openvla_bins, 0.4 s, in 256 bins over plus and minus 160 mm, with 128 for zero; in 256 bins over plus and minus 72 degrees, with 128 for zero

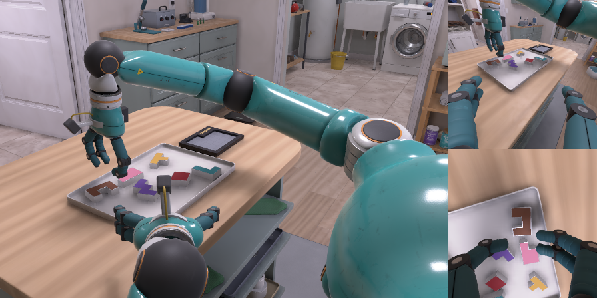R -243 44 843, -10 89 44, -71 -37 60, 40, tips 0 -29 130, 12 28 131, -12 28 131. L -89 105 631, -16 -9 98, 99 -4 15, 126, tips 0 75 145, 12 -74 147, -12 -74 147. Base. Camera 461, 1 -90 -43

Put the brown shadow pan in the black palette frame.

125 136 132 127 131 121 82 128 128 128 128 128 128 128 128 128 128 128 128 128 128 128 255 128 128 128 128 128 128 128 128 128 128 128 128
